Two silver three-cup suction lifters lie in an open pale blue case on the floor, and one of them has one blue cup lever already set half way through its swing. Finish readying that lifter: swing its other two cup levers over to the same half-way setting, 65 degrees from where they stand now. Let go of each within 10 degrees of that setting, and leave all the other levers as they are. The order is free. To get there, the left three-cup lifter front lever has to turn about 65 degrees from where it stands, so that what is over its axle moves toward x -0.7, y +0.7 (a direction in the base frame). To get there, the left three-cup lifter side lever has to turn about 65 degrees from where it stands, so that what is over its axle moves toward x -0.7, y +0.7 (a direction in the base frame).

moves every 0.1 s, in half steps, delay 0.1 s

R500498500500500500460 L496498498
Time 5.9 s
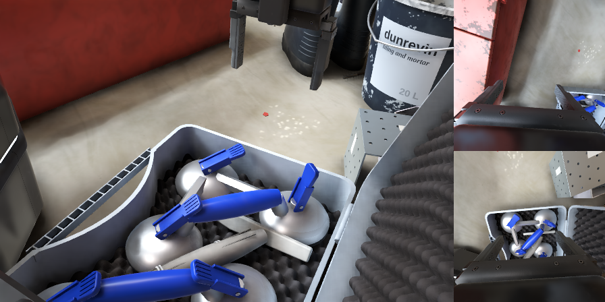C538 R521570381500600500588500452110e479504322 L456549470500600500588500453110e395475433

R493506488500494500460
R484520473500488500460
R471538454500476500500
R459556435500464498500
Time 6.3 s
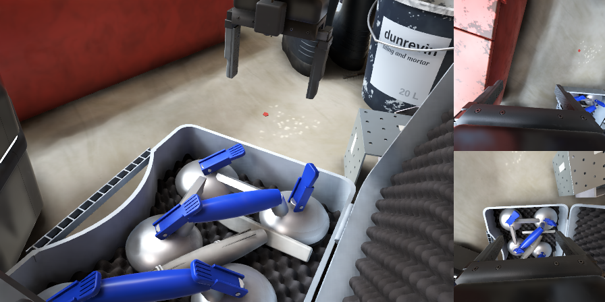C538 R519573377500600500591500459102e478505320 L456549470500600500588500453110e395474433

R457564427502454498460
R457566429502448500473
R466562440500444500500
R473554456500442500500
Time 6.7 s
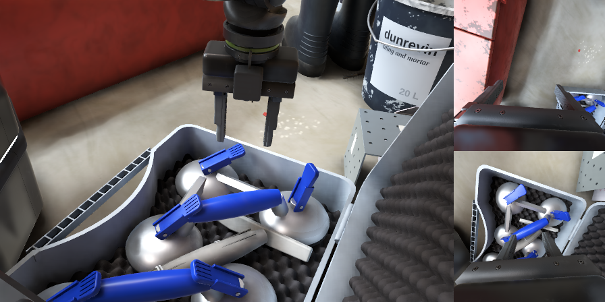C538 R509590360500600500600500500054e466507307 L456549470500600500588500453110e396474434

R482538473500450500500
R491524487500464498500
R498512494500480498500
R500502498500492500500
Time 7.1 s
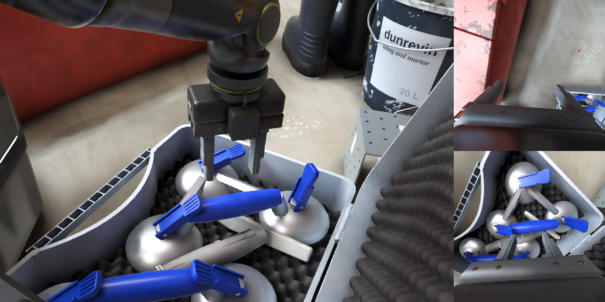C538 R507596356500600500596500527054e464508307 L456549470500600500588500453110e396474434

hold
hold
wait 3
R498496500
hold
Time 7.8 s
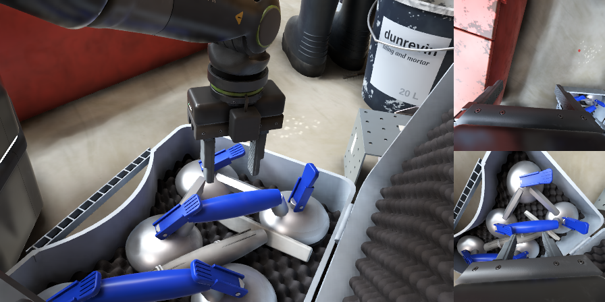C538 R507596356500600500596500529054e463509307 L456549470500600500588500453110e396474434

R500496500
hold
hold
R500516500
R500534500500498500500
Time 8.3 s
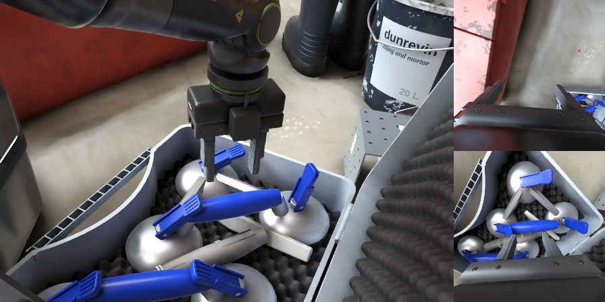C538 R507597356500600500596500529054e463509308 L456549470500600500588500453110e395474434

R500540500
R500538500
R500532500
R500522500500500500512
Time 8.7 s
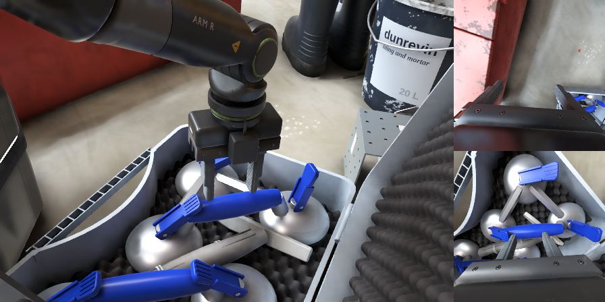C538 R507606356500600500596500529054e463511314 L456549470500600500588500453110e395474434

R498520498498500502500
R498518500498500506500
R494516500498500506500
R498516500
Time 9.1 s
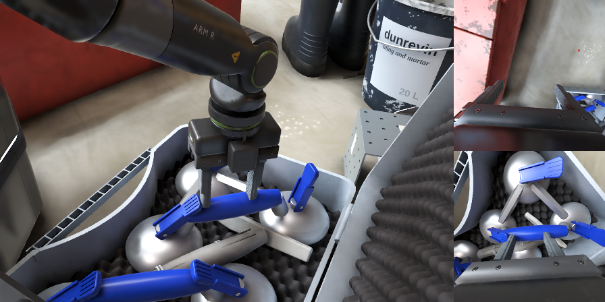C538 R506608356498600499596502529059e464511316 L456549469500600500588500453110e396474434

hold
R496516500498500504509
R496516500499500508500
R496514500497500510514
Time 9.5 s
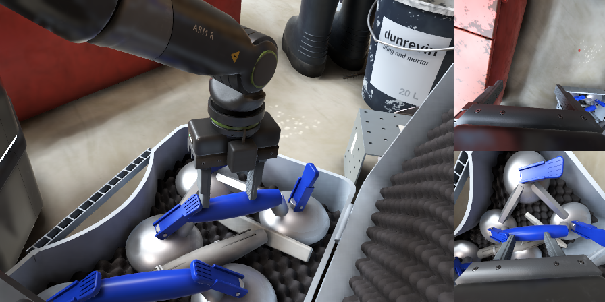C538 R506608356497600499596503529060e464511316 L456549470500600500588500453110e396474434

R494512500495500514500
R494510500495500520519
R492510499494500522500
R492510499493500520523
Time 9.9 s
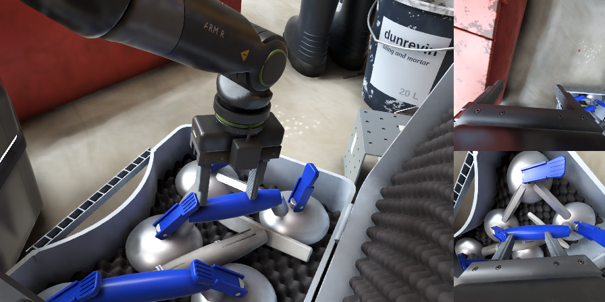C538 R506607356491600497595510529066e465511317 L456549470500600500588500453110e396474434

R492508499493500520500
R490508499493500520528
R490508499495500520500
R490510499495500518500
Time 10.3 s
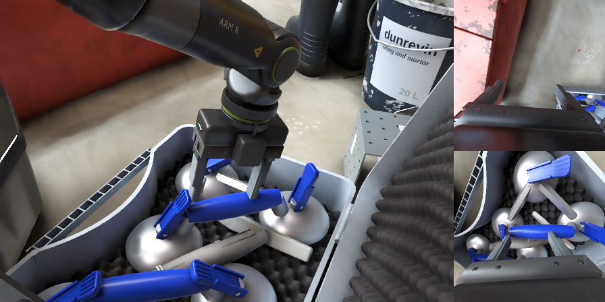C538 R504605355481598494594520529083e469510320 L456549470500600500588500453110e396474434

R490510499495500516500
R492510499497500514493 L500498500
R500512502500500504500
R506510504502500496460
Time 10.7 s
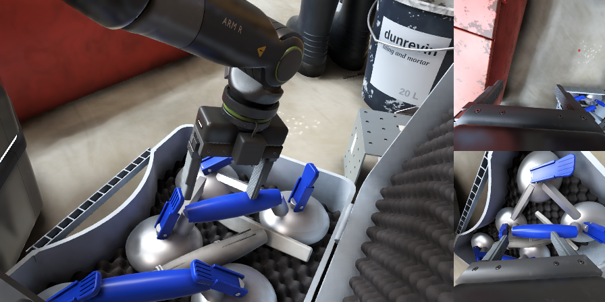C538 R504605355480598494593521529091e469510320 L456549470500600500588500453110e396474434

R502500504502500498460
R494484500500500502467
R498482500
R498490498
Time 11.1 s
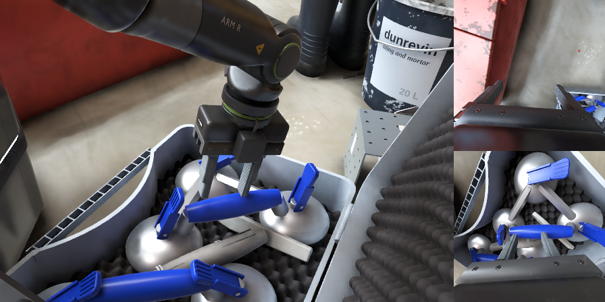C538 R504604356482598495594519529050e468510318 L456549470500600500588500453110e396474434

hold
hold
hold
hold
R480498493498500504500
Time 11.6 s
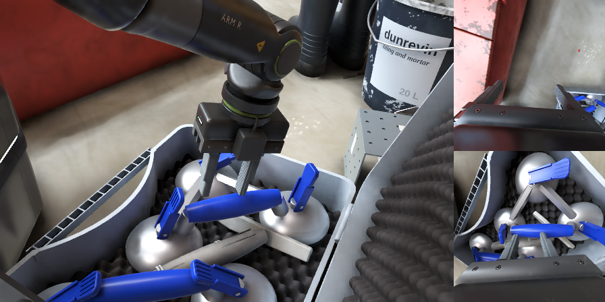C538 R504603355482598494594519529045e468510317 L456549470500600500588500453110e395474434

R461498489499500508500
R469506490
R492516497498500502513
R500522500498500504500
